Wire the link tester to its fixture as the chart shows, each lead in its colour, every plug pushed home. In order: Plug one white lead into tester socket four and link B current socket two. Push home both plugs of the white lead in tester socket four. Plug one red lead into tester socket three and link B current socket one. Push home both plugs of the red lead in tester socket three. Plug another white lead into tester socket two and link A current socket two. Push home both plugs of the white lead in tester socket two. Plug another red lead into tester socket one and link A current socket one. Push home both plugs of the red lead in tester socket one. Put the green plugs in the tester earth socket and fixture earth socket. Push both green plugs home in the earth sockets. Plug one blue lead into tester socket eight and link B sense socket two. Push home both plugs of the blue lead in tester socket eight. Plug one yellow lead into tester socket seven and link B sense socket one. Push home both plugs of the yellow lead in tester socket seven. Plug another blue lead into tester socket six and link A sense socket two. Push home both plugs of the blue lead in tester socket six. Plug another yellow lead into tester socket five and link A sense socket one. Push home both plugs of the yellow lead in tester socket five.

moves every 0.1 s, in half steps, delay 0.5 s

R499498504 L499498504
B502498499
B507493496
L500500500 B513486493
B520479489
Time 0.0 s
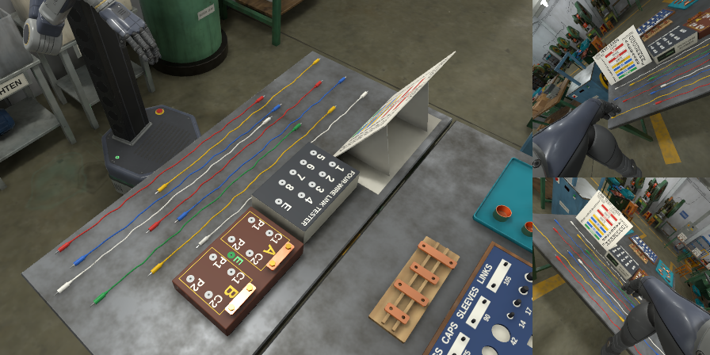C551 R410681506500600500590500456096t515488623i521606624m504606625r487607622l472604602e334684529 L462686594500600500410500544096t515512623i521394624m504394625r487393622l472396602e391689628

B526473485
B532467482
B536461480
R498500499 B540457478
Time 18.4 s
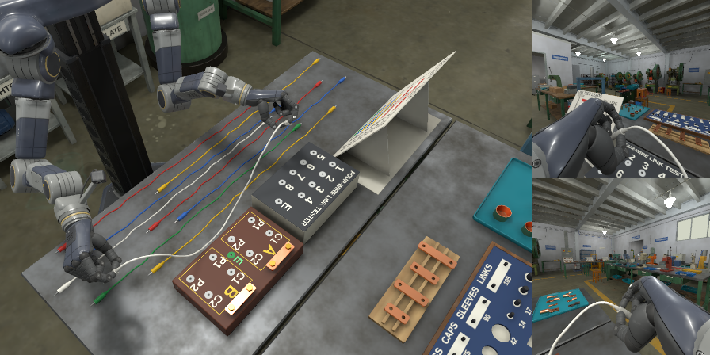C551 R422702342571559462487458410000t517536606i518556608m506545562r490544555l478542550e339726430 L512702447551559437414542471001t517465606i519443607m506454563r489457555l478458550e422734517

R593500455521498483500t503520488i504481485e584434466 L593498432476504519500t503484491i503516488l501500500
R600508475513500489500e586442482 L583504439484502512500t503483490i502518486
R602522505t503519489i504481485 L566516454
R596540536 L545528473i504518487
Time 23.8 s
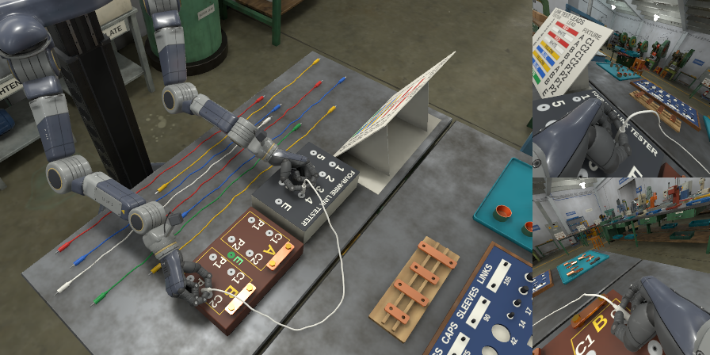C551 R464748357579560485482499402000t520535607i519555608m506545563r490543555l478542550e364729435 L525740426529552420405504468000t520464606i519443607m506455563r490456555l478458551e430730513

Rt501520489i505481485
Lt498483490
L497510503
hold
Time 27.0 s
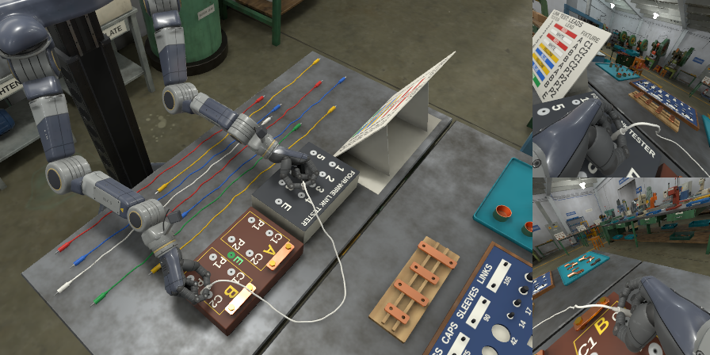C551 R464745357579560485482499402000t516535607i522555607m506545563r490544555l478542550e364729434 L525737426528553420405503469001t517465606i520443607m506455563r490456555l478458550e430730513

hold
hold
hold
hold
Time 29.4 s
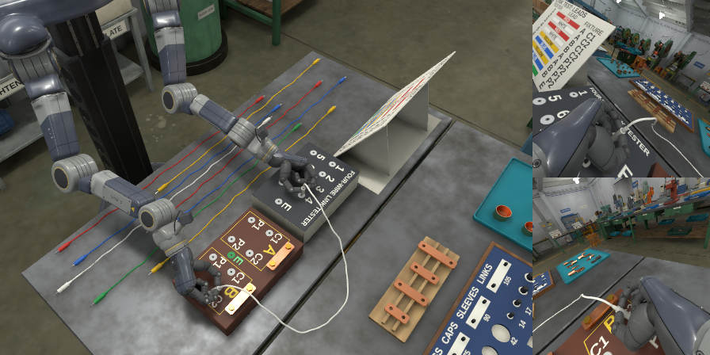C551 R470746357579560485479503402000t520535607i521555608m506545563r490544555l478542550e369726433 L524738424528548417406497467001t518465606i520444606m506455563r490456555l478458550e430729512

R498502501
R496504501 L499504504i500508496
R495504503501500502500 L499504502
R495504503t501510495i500489491r500499500 L499504502502500501500
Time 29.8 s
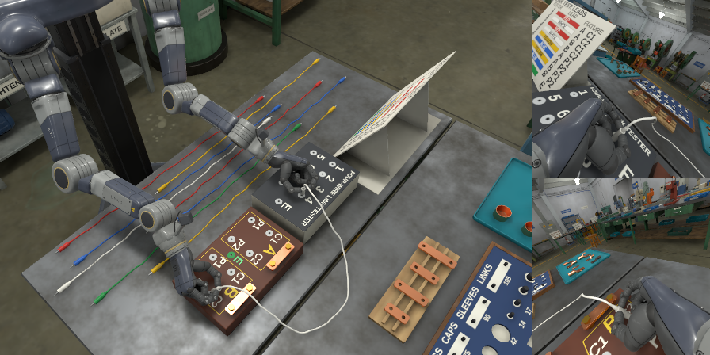C551 R470747357579560485479502402000t520535607i521555608m506545563r490544555l478542550e369726434 L524739424528548417406497467001t518465606i520444606m506455563r490456555l478458550e430730512

Rt501512494i501487490
Rt501514493i501485489 Lt501491496i502509495
Rt500510495i502490493 Lt501489495i502510494
Lt502487493i503512492
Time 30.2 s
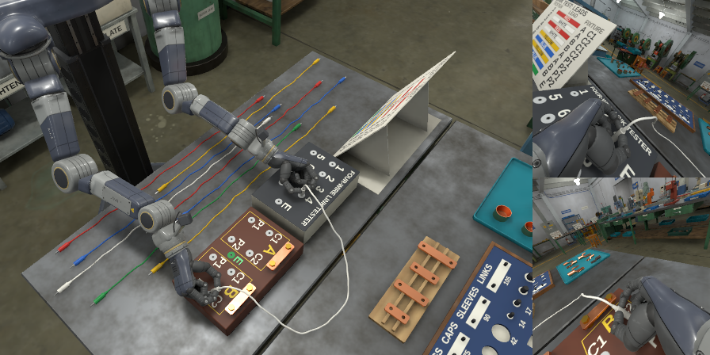C551 R469747357579560485480502402000t521535607i521556608m506545563r490544555l478542550e369727434 L524740424528548417406497467001t518465606i519443607m506455563r490456555l478458550e430730513

R499500502t500509496i502491494 Lt502485492i503514491
Lt502483491i503516490
Rt499510496i501489493 Lt502482490i504517488
Rt499512494i501487490
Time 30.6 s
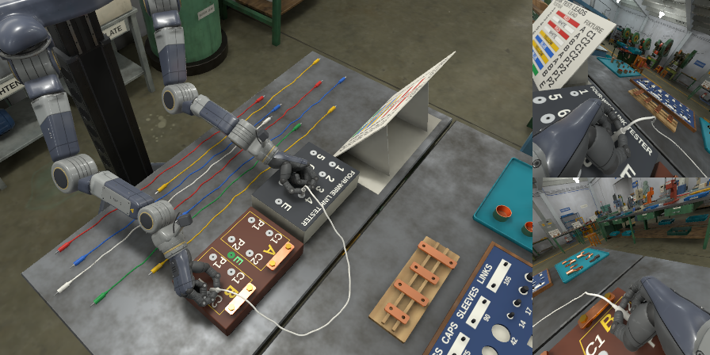C551 R469748357578561485480503402000t521535607i519555608m506545563r490543555l478542550e369727434 L524740424528548417406497467000t518465606i519443607m506455563r490456555l478458550e430730512

Rt499510496i498489492r500501500
Ri498489491
Rt501511495i499488491
Rt502510495i499489492
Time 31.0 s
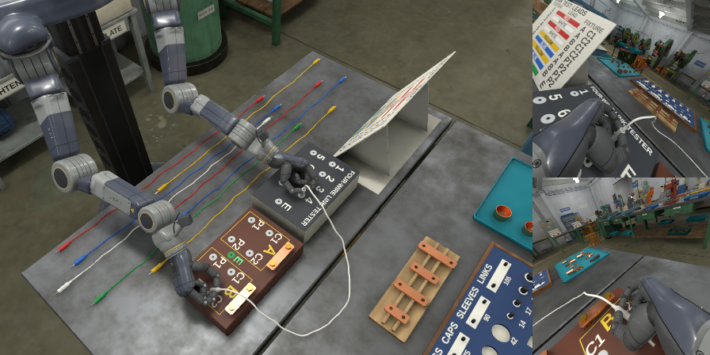C551 R469748357578561485479503402001t521535607i523556608m506545563r490543555l478542550e369727434 L524740424528549417406497467000t519464605i519443607m506455563r490456555l478458550e430730512

Rt502511495
Rt502512494i502487491
Rt502514493i504485489
R497500505t502517491i504483487 L497502503
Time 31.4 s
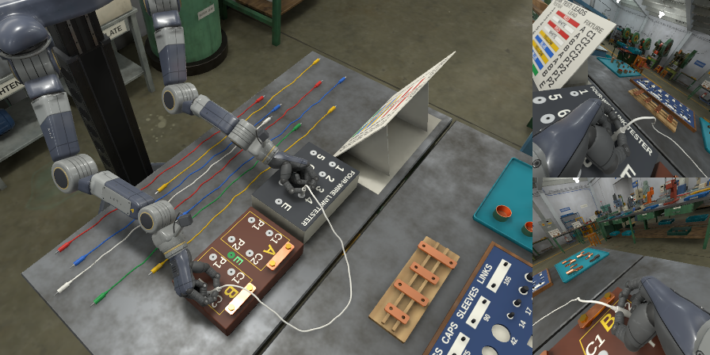C551 R469748357578560485480503402001t519535607i520556608m506545563r490544556l478542550e369726434 L524740424528548417406497467000t518463605i519443607m506455563r490456555l478458550e430730512

R493500504504502501500t502519489i504481485 L497502505501500502500
R490502506506504500500t502519489i505480484
R488502505504504499500 L498504506501500502500
R486504505506506500500 L498504508501500502500
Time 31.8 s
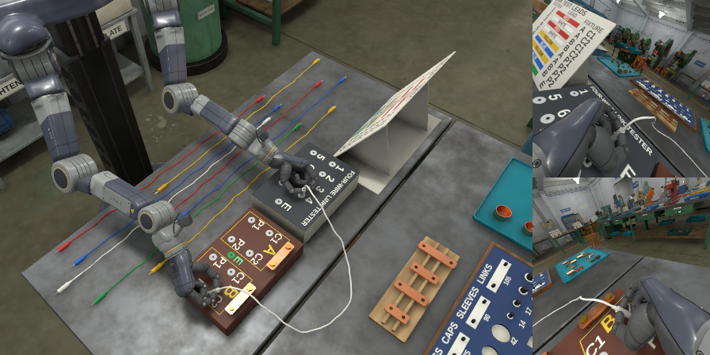C551 R469748357578560485480502402000t519536607i518556608m506545563r490544556l478542550e369726434 L524740424528548417406497467000t518463605i519443607m506455563r490456555l478458550e430730512

R484504504508506500500 L497504510501498504500
R484506506508506500500
R482508506508506500500 L498504508501500504500
R480510505508506500500 L497506510501500504500
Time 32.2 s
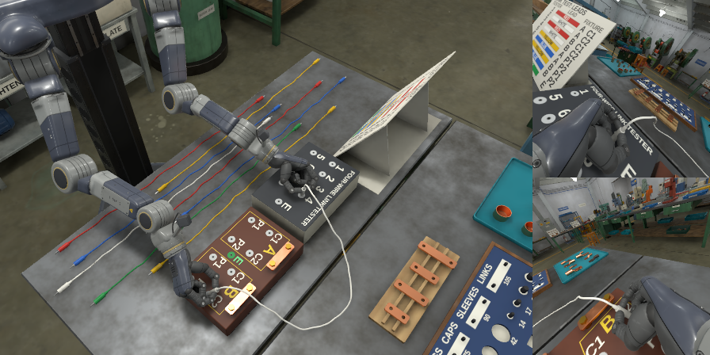C551 R468747357578560485478505403000t519536607i519557609m506545563r490544556l478542550e368727434 L524740424527550417406496467000t518463605i519443607m506455563r490456555l478458550e430730512

R480512505510506501500 L497506510501498504500
R482514506 L495506509501498504500
Lt502483491i504518486e495496495
R494512509504502501500
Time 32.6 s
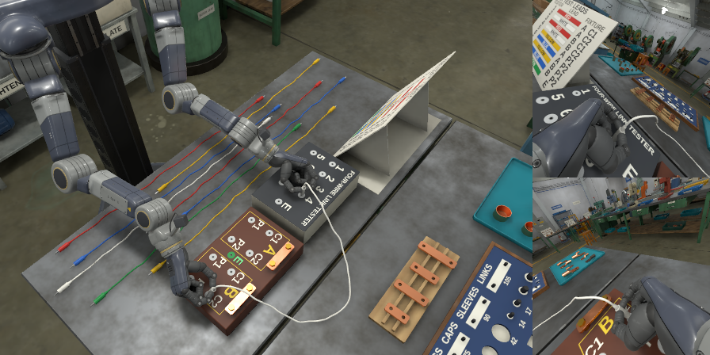C551 R466747357579560485475510404000t520536607i519557609m506545563r490544556l478542550e368727434 L524740425526550418406494467000t518463605i519443607m506455563r490456555l478458550e430730512

hold
Rt498519489i505479483
hold
hold
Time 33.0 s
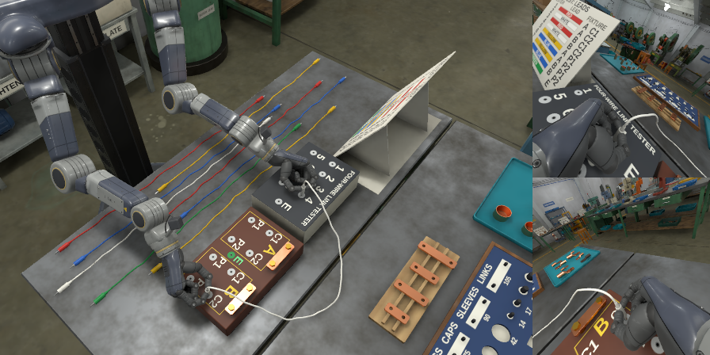C551 R463747356579560485472513405000t522536607i519557608m506545563r490544556l478542550e367728434 L524740426526551418406493466000t518463605i519443607m506455563r490456555l478458550e429729512

hold
R499510510495500503500 L499506504500500500500
R501510511489500503500 L499506504501500498500
R501510511489500503500 L499506504501500496500
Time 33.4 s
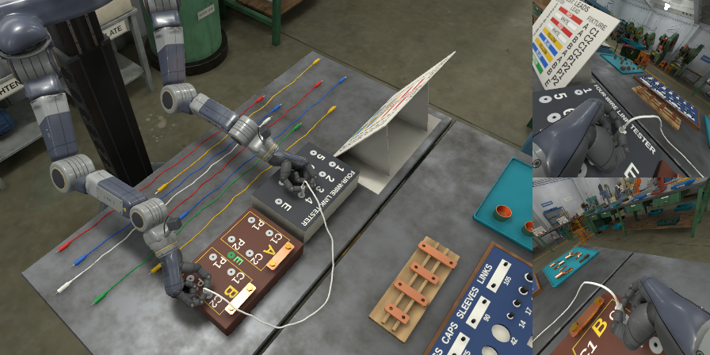C551 R463747356579560485472513405000t522536607i519557608m506545563r490544556l478542550e367728434 L524741426526551418406493466000t518463605i519443607m506455563r490456555l478458550e429729512

R501512511489500503500t497519489 L499506504501500496500
R500512508487500503500 L499506504501500496500
R500512508487500503500 L499506504501500496500
R500512508
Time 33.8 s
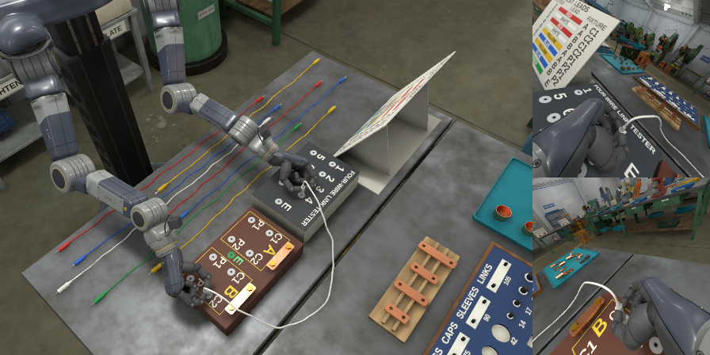C551 R463747356578560482472509404000t522536607i519557608m506545563r490544556l478542550e367728435 L524741426526551418406494466000t518463605i519443607m506455563r490456555l478458550e429729512

hold
hold
Rt496518489i505479482
R500510506499500502500
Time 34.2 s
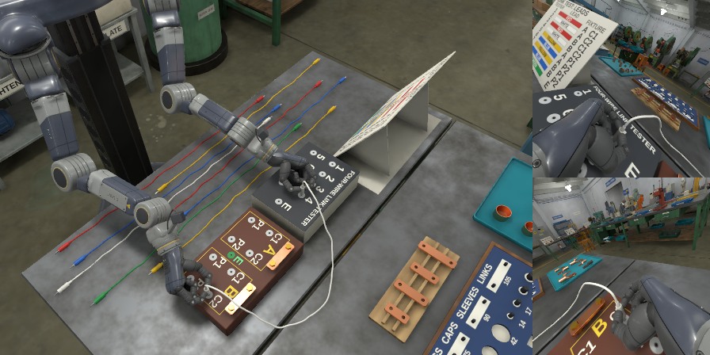C551 R464747357578558476472498404000t522536607i519557608m506545563r490544556l478542550e366730437 L524741426528550418406497466000t518463605i519443607m506455563r490456555l478458550e429730512

R501508504495500503500
R499508502495500505500e499498498
R499508502495500503500e499498496
R498508501495500503500
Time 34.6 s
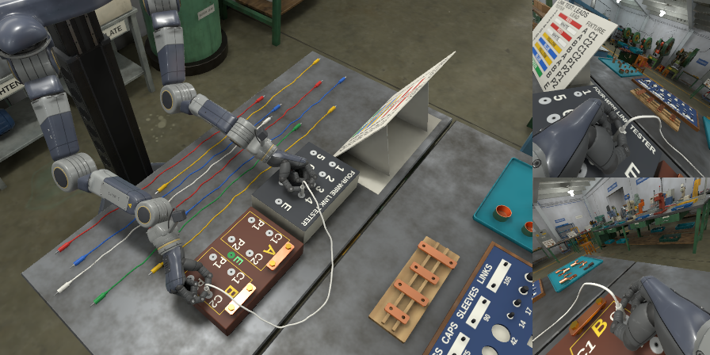C551 R464747357578558476472497404000t521536607i519557608m506545563r490544556l478542550e366730438 L524741426528550418406498466000t518463605i519443607m506455563r490456555l478458550e429730512

L501506504t502484492
R497504503
R497506503
Rt496518490
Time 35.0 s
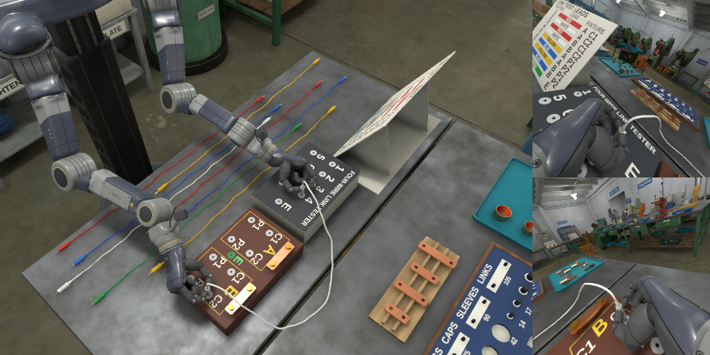C551 R464747356577558473472493404000t521536607i519556608m506545563r490544556l478542550e366730437 L524741426528550418406498466000t518463605i519443607m506455563r490456555l478458550e429730512

hold
hold
R498508501 L499508504504500501500
R498510501 L499512504506500502500
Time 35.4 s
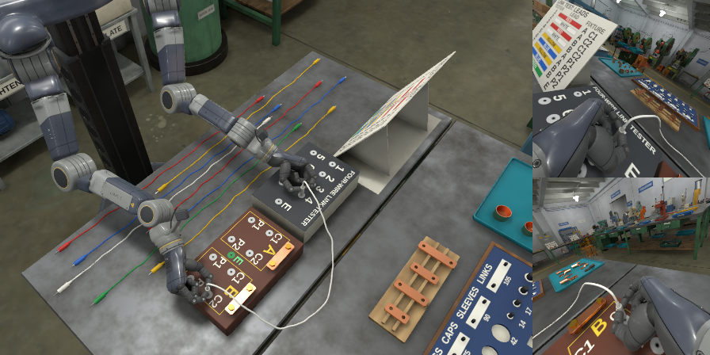C551 R464748356576558473472492404000t521536607i519557608m506545563r490544556l478542550e366730438 L524741426528550418406498466000t518464605i519443607m506455563r490456555l478458550e429730512

R498512501 L501514504507500504500
R498514501501502502500t495518490i505478481 L501514504507500504500
R498512501503502505500 L499514504505500503500
R498514501 L499514504505500503500
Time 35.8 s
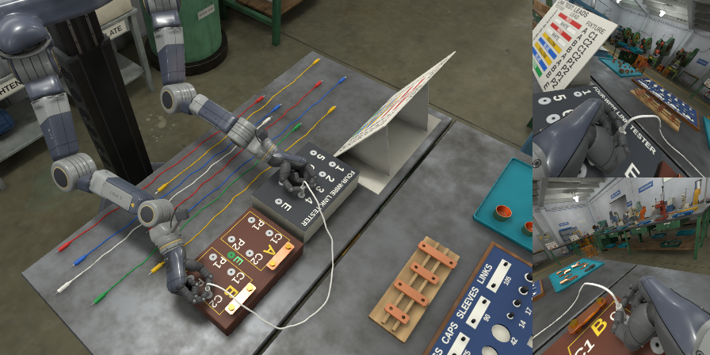C551 R464748356577558473472492404000t520536607i519557608m506545563r490544556l478542550e366730438 L524741426528551419406498466000t518464605i519443607m506455563r490456555l478458550e429730512

hold
R498514501501500502500
hold
hold
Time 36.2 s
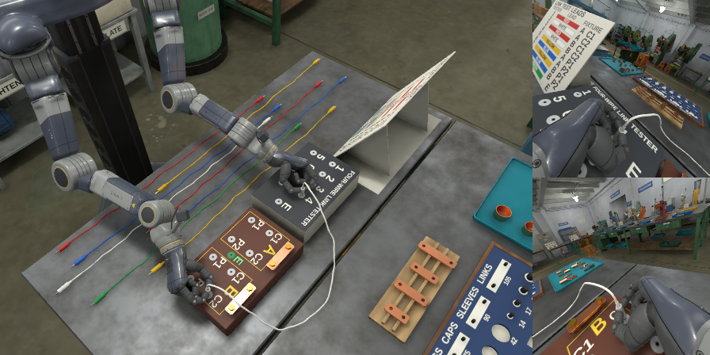C551 R464749357576559473472492404000t520536607i519556608m506545563r490544556l478542550e367730437 L524741425527555421406498467000t518464605i519443607m506455563r490456555l478458550e430729511

R498506501 L499506504
R498500501t496514493i503483487 L499498504t502488495i503515489
R498498501t498505498i501493496 Lt501496499i501506497
Rt501499500i500501500 Lt500501500i500499500
Rt501498500i500502500 Lt500502500i500498500
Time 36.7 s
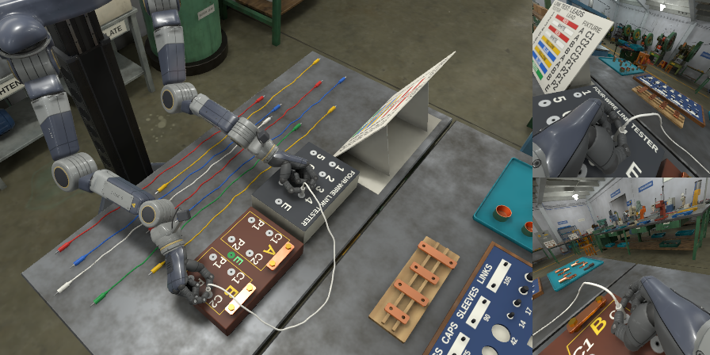C551 R464749357575560473472492404000t520536607i519556608m506545563r490544556l478542550e367730437 L524741425527556421406498467000t518464605i519443607m506455563r490456555l478458550e430728511

Rt501497500i500504500 Lt500503501i500497500
Rt500496500i500504500 L499498502
Lt500502500i500498500
Rt499499500i499503500m500499502r500499501l500499501 Lt500500499i500498500m500501503r500502502l500501502
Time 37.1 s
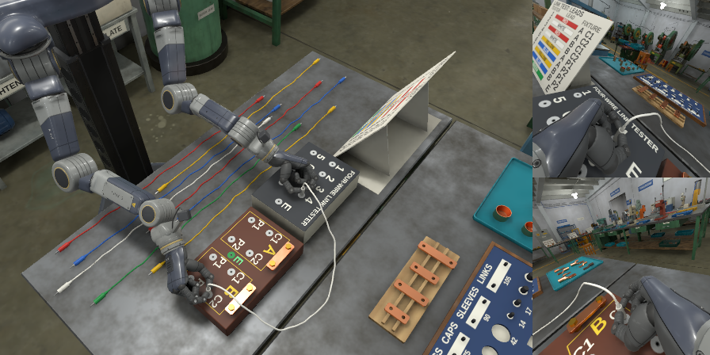C551 R464748357575561473472492404002t520534607i519557609m506545563r490544556l478542550e367730437 L524741426526557422406497467002t518465606i519442607m506455563r490456555l478458550e430728511

R499494502t498501499m500499505r500497503l501497503 L499496502502500501500i499498500m500501507r500501503l501502505
R506488502505496505500t498501499i499501499m500500506r500496505l500499504 L502488499510500503500t499500500m500502507r500502507l500501504
R512478501512490509500m500500506r500498506l500499503 L505480495516500502500m500500506r500501504l501501506
R514474502513488512500t499500500m500500506l501499505 L506480493520502503500m500500505r500503504
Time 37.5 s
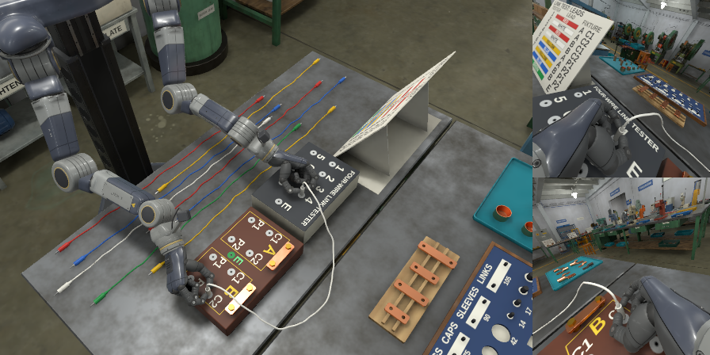C551 R464749356575561473472492404008t521530607i519561609m506545563r490544556l478542550e367730437 L524741426526557422406497467006t518468607i519439607m506455563r490456555l478458550e430728511

R513476506511488511500m500499505l501499504 L500480492519502505500t500501500r500502503l501501504
R512484524509492506500r500500502l501500504 L482486489512502503500r500501503l500500502
R511494538r500500502l500500502 L466494489
R504506530r500500502 L472506495r500499502
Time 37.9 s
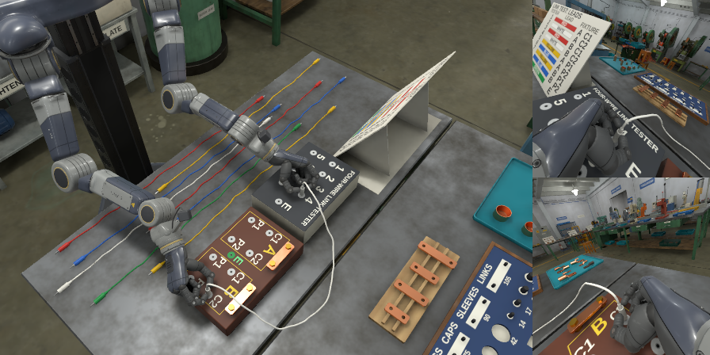C551 R465746357574564478475495403008t519531606i518563608m506544569r490540561l478540554e368728435 L524739425525562426406498466005t518468606i518438608m506457570r490459561l478460555e431726508

R501512513r500500502 L490514499
R501518504 L499520502
R500522500i500499500 L501520502
R498526499m500500501 L501526502m500499501
